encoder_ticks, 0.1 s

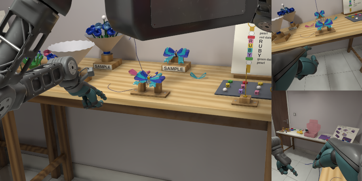R joints 25 46 -29 110 91 -60 -5, 477 -116 1066, -23 51 -83, 71 67 21, 0, tips 15 44 126, 17 53 126, 6 44 69, -10 41 60. L joints 3 42 -42 115 41 -52 15, 358 96 832, -24 -19 -95, -81 57 9, 0, tips 30 -82 89, 28 -146 94, 5 -41 64, -10 -38 59. Torso joints 449. Base. Camera -772 504 1348, 84 -41 -34, -46 -89 -6
2335,2576,1720,3300,3081,1368,1989,0,15,44,126,17,53,126,6,44,69,-10,41,60,2083,2525,1574,3353,2518,1456,2216,0,30,-82,89,28,-146,94,5,-41,64,-10,-38,59,449,0,0,2048

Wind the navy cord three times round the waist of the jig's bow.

2378,2575,1744,3223,3135,1316,1935,0,16,52,123,18,46,124,7,44,68,-10,41,61,2083,2525,1574,3353,2518,1456,2216,1,30,-82,89,28,-146,94,5,-40,64,-10,-37,59,448,0,0,2048
